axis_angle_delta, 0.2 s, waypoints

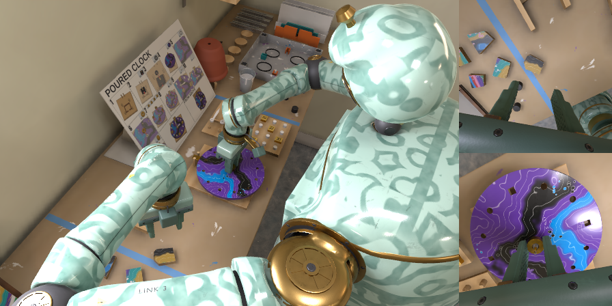R 376 -133 63, -1 0 -100, -1 100 0, 23. L 364 172 157, 1 0 -100, -56 -83 -1, 50. Base. Camera 79 463 867, 31 -59 -75, -84 -54 9

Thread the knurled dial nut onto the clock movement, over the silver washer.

right position: 0.0 0.0 0.0; rotation: 0.00 0.00 -1.00 50.8; gripper: 2.0
left position: 0.0 -0.1 0.0; rotation: -0.12 0.00 0.99 0.2
base: 0.0 0.0 0.0
